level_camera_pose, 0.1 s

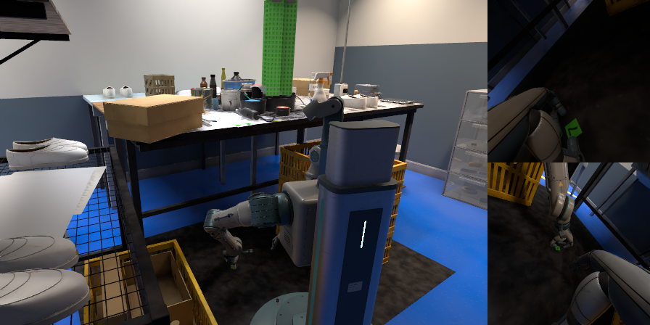R 210 914 1312, -1 100 1, -86 -1 52, 93, tips 15 -10 122, 24 103 119, 6 105 123, -8 32 78, -18 32 70. L -43 1075 1408, -1 100 0, 19 0 -98, 20, tips 16 -21 105, 17 -76 105, 6 -36 87, -8 -31 78, -18 -32 71. Camera 1083, 0 32 95, 100 -1 0
R553728578499600501414499552093t500500500i500500500m500500500r500500500l500500500 L489769602499600500519500402020t500500500i500500500m500500500r500500500l500500500

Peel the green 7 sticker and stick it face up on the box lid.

R553729578t500499500r500499499 Ll500500501
